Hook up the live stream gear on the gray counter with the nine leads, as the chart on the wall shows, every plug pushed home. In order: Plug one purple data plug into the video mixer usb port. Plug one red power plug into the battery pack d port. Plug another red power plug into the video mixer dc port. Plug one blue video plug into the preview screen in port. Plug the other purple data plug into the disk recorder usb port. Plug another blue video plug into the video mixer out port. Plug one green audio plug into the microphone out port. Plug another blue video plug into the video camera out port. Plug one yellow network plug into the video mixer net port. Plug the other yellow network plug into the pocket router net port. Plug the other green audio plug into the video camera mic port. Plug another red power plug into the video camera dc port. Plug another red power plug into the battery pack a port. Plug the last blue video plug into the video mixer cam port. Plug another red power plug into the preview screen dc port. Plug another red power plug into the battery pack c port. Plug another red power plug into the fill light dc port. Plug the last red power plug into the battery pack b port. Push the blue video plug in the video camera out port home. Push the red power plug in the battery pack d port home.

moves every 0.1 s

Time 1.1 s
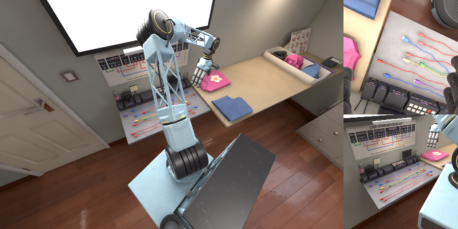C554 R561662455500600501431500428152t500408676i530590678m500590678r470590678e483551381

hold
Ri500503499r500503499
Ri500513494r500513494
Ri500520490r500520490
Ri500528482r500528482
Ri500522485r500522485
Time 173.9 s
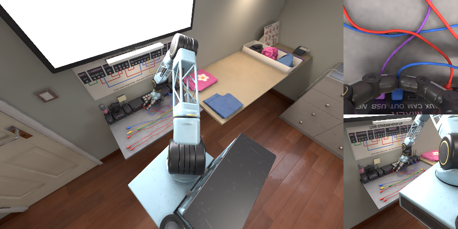C554 R461739457486599505422492438000t500484657i530626655m500506660r470626656e513577400

hold
R501499499
hold
R500499499
Rt500504501i500498501m500501499r500499501
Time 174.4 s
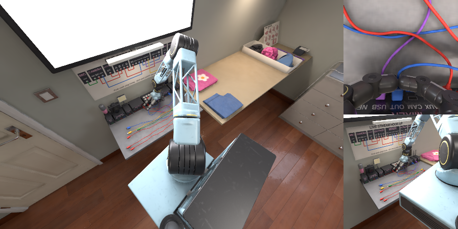C554 R461739456486599505422492438000t500484657i530626655m500505660r470626656e514577400

Rt500501501m500509500r500499500
Rt500497501i500499501m500515500
Rm500513500
Rt500496500m500506500r500504496
Rm500501500r500505496
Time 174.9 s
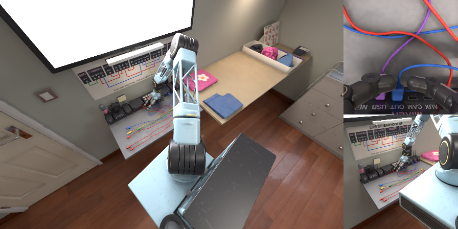C554 R461739456486599505422492438014t500482658i530625657m500519660r470621661e514577400

Rm500498500
hold
R501499499r500501499
R501496498
R502491497
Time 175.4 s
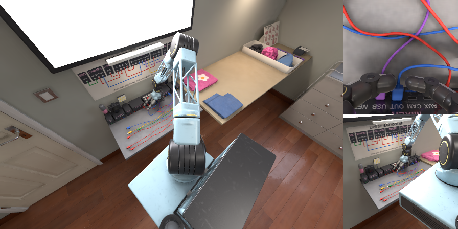C554 R461738456486599505422492438012t500481658i530625657m500517660r470625657e514576400

R503485496
R504481495
R503484495
hold
hold
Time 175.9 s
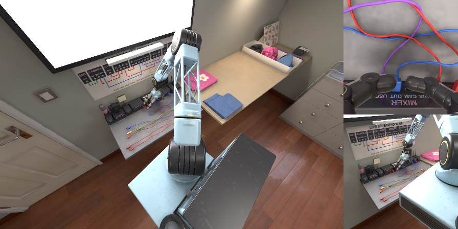C554 R463731454486599506422492438012t500481658i530625657m500517660r470625657e516570397

hold
hold
hold
R499499497
R494495485500498500500
R488490470499495499500
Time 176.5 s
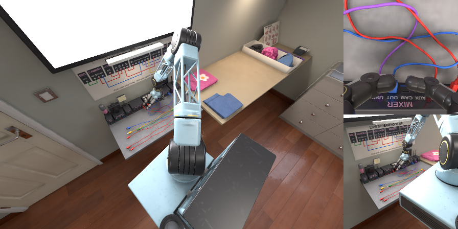C555 R461730450486599505423492437012t500481658i530625657m500517660r470625657e515569396

R482486457499488499500
R479486450498480498500
R479487446498473497500
R478490445498470496500
R477492444498468496500
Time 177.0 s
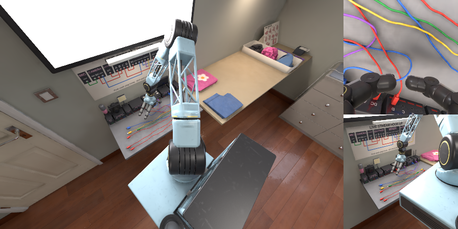C554 R451724425490600498453494412012t500481658i530625657m500517660r470625657e508558391

R477495445498467496500
R478497445498467496500
R478500445498470496500
R478502448499474497500
R481504453500480497500
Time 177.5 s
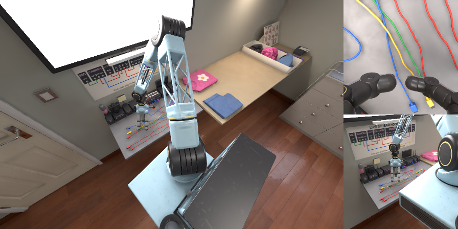C554 R440724398499600494503494400012t500481658i530625657m500517660r470625657e495554386

R484504461500488498500
R487504469
R493502483
R498501493
hold
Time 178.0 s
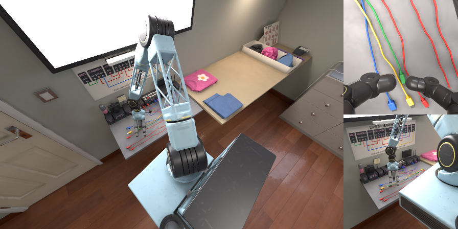C554 R436725387501600494509494401012t500481658i530625657m500517660r470625657e484552382

hold
hold
R488507496499492500500t500497500m500503500
R476516491498484500500
R471524489497480499500t500497500
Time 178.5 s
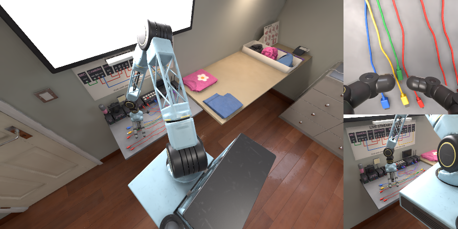C554 R430729385502600492523492403017t500479658i530625657m500519660r470625657e482556384

R476528491498481499500
R484530493499487500500
R491530496499493500500
R496520498
R499508499
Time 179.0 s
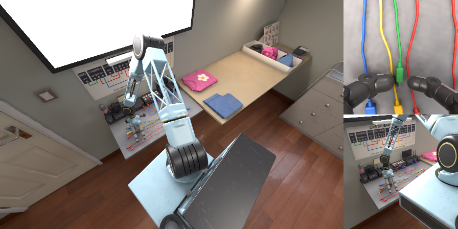C555 R424742382504599490538489408018t500478658i530625657m500520660r470625657e473570390

hold
hold
hold
R500501500
R501503500
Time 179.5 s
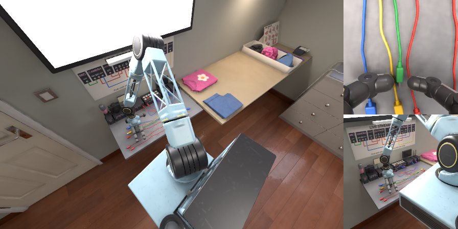C554 R424742382504599490538490408018t500478658i530625657m500520660r470625657e473570390

R501505500
R500506500
R500506500
R500505500
R500503500
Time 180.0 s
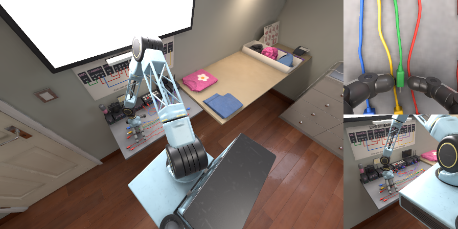C554 R424745382504599490538490408018t500478657i530625657m500520660r470625657e472572390

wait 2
Rt500499501
Rt500503501m500497500
R500500499t500505501m500495500
hold
Rt500504500m500495500
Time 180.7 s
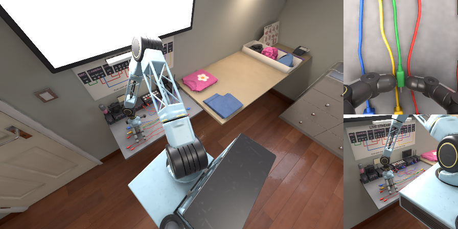C554 R424745382504599491538490408011t500482658i530625657m500516660r470625657e471572390

Rt500503500m500495500
Rt500499500m500499500
R500500500t500502499i500497502m500495498r500498502
Rt500504497i500493506m500492495r500494505
Rt500505497i500493506m500490495r500493506
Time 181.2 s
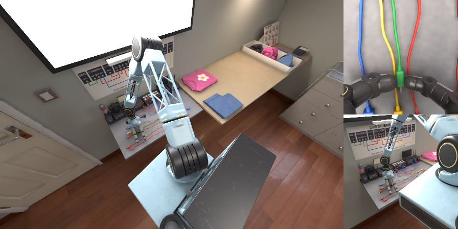C554 R424745382504599490538490408008t500483658i530622659m500514660r470623659e471572390

Ri500492506r500492506
Rt500505498i500492506r500492506
R499499500i500492506r500492506
R496491496i500492505r500492505
R492480491i500492505r500492505
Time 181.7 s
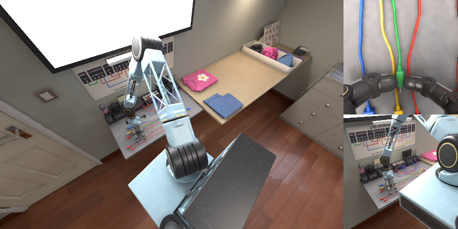C555 R423744382504599490538490408007t500483658i530610668m500513660r470611668e471571390

R482475480i500492505r500492505
R472478470i500492505r500492505
R463485462500500500500i500492504r500492504
R459491459
R458494459
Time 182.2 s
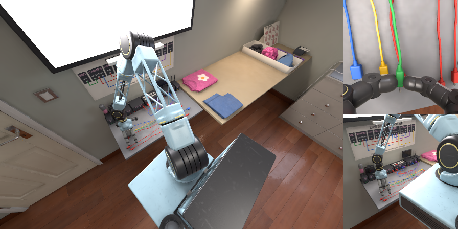C554 R409734367504600491538490408006t500483658i530598675m500513660r470599675e461564381

R456497460i500496501r500496502
R456498462500501500500
R456499464500504500500e467507481
R459499470501512501500e470505480
R463500477501521501500e472502478
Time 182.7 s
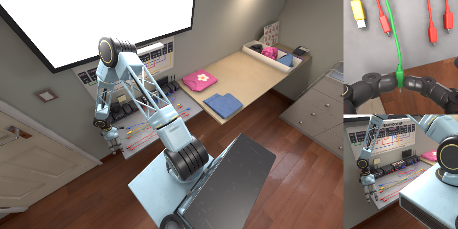C554 R387733348503600491531490406006t500483658i530594676m500513660r470595676e443566370

R466500488501528501500e475500478
R468499500501530500500
R474498515501531500500
R483499525501532500500
R491499531501532501500
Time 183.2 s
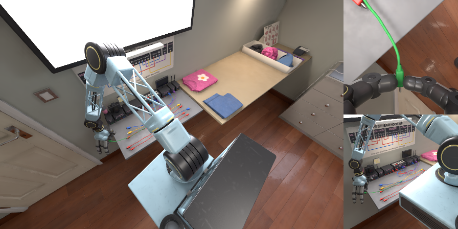C554 R373733350499600492480492402006t500483658i530594676m500513660r470595676e435566363

R496499533502531500500
R500498535502531500500
R502499535501531500500
R505499537501529500500
R506499537501525499500
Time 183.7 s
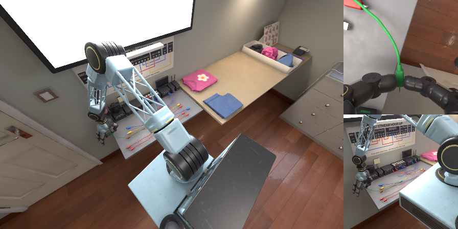C554 R373733368495600495432493427006t500483658i530594676m500513660r470595677e436565363

R506499533501517499500
R507499530501508500500
R505500521
hold
R499500500500500500500
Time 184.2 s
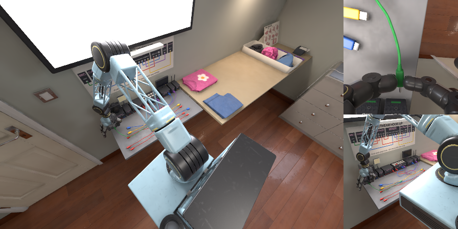C555 R375732380495600497421494438006t500483658i530594676m500513660r470595677e439566367

hold
hold
hold
R495508507
R490516513500500499500
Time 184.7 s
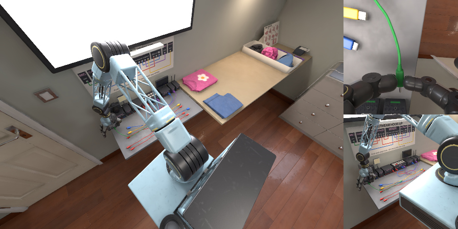C554 R374733381495600497421494439006t500483658i530594676m500513660r470595677e439567368

R490523514
R493524508
R497521504
R499516503
R500509502
